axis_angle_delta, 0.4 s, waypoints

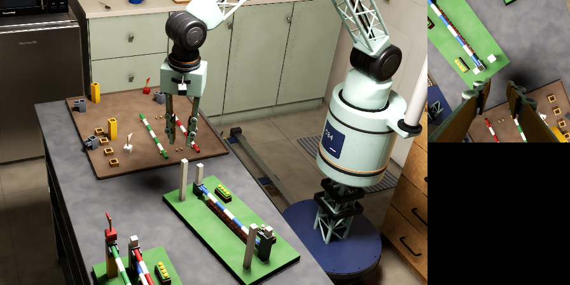R 863 150 219, -1 1 -100, 84 -54 -1, 38. Base. Camera 1380 1344 1122, -38 -72 -58, -91 41 9

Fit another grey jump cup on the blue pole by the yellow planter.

position: 4.6 -14.3 -1.3; rotation: -0.03 0.00 -1.00 19.5
base: 0.0 0.0 0.0
